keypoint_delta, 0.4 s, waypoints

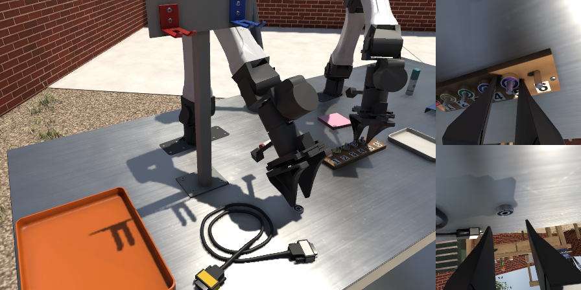R 164 443 523, 42 73 -54, 78 0 62, 42. L 389 450 772, -3 96 -26, 100 1 -9, 29. Camera 1276, 0 52 85, 100 0 0

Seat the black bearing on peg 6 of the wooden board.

R501509497504499503496500498 L505487501504503506495502507
